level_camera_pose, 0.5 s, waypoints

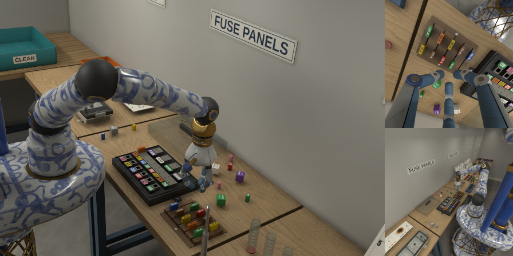R 68 753 1035, 0 100 0, -56 -1 83, 21, tips 0 -19 147, 16 9 146, -16 9 147. Base. Camera 874, 3 48 88, 100 -7 0
R517688509500600500444499583021t500500500i500500500m500500500 B500500500

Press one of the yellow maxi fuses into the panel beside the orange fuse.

R529705492500600500444500583021i499500500
